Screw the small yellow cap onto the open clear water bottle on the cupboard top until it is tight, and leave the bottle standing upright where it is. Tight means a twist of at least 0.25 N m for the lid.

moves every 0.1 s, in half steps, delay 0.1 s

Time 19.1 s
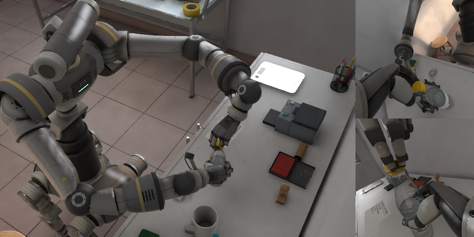C545 R527747438512554584599500486049t513508605i518570605m504571605r490568602l477568592e422723389 L527720438500600499579500562023t517478604i520442605m505444605r492464547l482465543e509681518

L500500500500466500500e501492534
L500500500500476500500
L500500500500490500500
Lt498469487m500517493
hold
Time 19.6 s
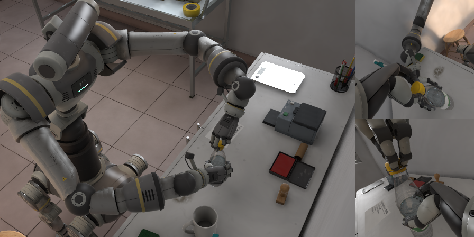C545 R527747438512554584599500486049t513508605i518570605m504571605r490568602l477568592e422723389 L527720438500600499561500579023t510478604i520443605m505442605r492464547l482465543e510680525

Lt500472489i498516495m500516494
L500500500500498500500t499486496i499507498m500507498
Rt497526495i500485498m500494499r500496500 L500500500500494500500t500499500i500499500m499500500
Rt498512499i500493500m500497500r500498500 L500500500502494500500t499500500m499499500
Rt501500500i500501500m500501500r501500500 L500500500502494500500i500499500m500499500
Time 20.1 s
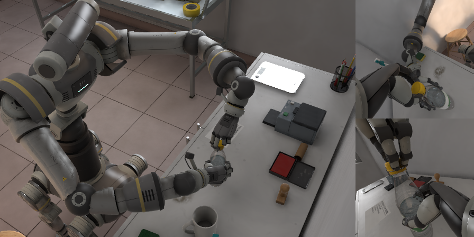C545 R527747439512554584599500486049t513508605i518570605m503571605r490569602l477568592e422723389 L527720439500600499559501581026t511480604i520441605m505441606r492464547l482465543e510680526

Rt500499500r500501500l500501500 L502500498500494500500t499500499m500499500
Ri500501500 L502498500t499501499i500499500m500498500
Rt499501500m500501500r500501500l500502500 L500480500500498500500t500506500i499495500m500494500r500501501l500500501
Rt499500500i500501500m500502500r500502500l500503500 L500454502t501509500i499490500m500491500r500500503l501502502
Rt499496500i500505500m500506500r500507500l500507500 L501434510t502510501i500489500m500490500r500501504l500501504
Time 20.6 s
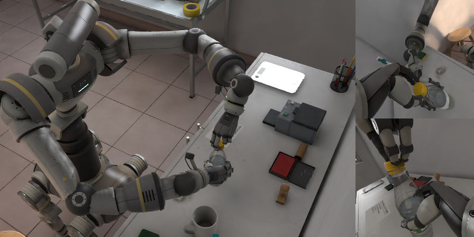C545 R527747439511554584599500487056t514504605i518572605m504574605r490570602l477569592e422723389 L527717438500600500556500583034t510484604i520438606m505437606r492464548l482465543e510679526

Rt499493500i500510500m500508500r500510500l500510498 L503428520t502508501m500493500r500503504l500501503e498464512
R500500484t499489499i500511500m500510500r500511500l500510497 L504440530r500502504
R496500460t499489499i500509500m500510500r500510500l500509496 L505454536r500501504l500500503
R491498437t500491498i500506499m500508499r500508500l500509496 L505468532
R489494421t500496499i500505499m500505500r500507500l500507496 L504476526
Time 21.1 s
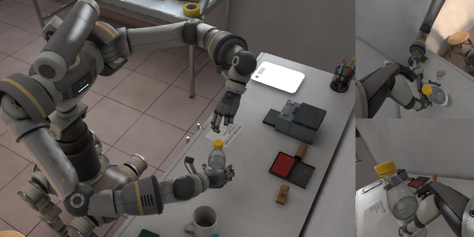C545 R526747433511554584599500487081t512491604i518586605m503586606r490584603l476583588e421723388 L528701445500600500555500583053t513493605i520428606m505428606r492466554l482467548e509672530

R490488419l500504498 L502486516r500500501l500500501
R491482424i500503499
R491480439
R493480451 Ll501500501
R496486470e498500498
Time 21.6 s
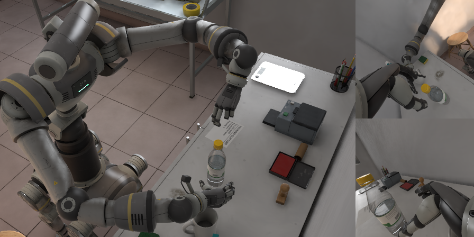C545 R523743413511554584599500487081t513490603i518589604m503590605r490590603l476588586e418721384 L529699448500600500555500583053t513493605i520428606m505428606r492466555l482467549e509671533

R498494488
hold
hold
hold
hold
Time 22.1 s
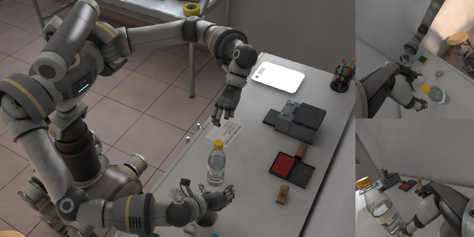C545 R523742411511554584599500487081t513490603i518589604m503590605r490590603l476588586e417721384 L529699448500600500556500583053t513493605i520428606m505428606r492466555l482467550e509671533

hold
hold
hold
hold
hold
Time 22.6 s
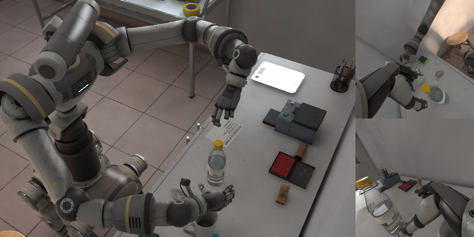C545 R523742411511554584599500487081t513490603i518589604m503590605r490590603l476588586e417721384 L529699448500600500556500583053t513493605i520428606m505428606r492466555l482467550e509671533

done
